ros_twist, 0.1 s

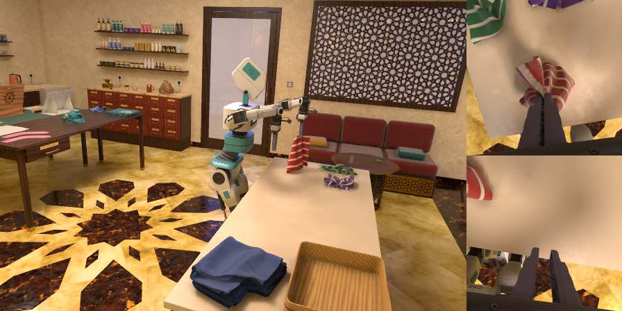R 360 -270 232, 0 0 -100, 0 -100 0, 19. L 501 5 272, 0 0 -100, -6 -100 0, 2. Base. Camera 716 -2445 857, -27 91 -30, 95 30 5

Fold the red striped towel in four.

right_twist: {linear: {x: 0.000, y: 0.000, z: 0.000}, angular: {x: 0.00, y: 0.00, z: 0.00}}
right_gripper: {position: 0.019}
left_twist: {linear: {x: 0.000, y: 0.000, z: 0.000}, angular: {x: 0.00, y: 0.00, z: 0.00}}
left_gripper: {position: 0.003}
cmd_vel: {linear: {x: 0.000, y: 0.000}, angular: {z: 0.00}}
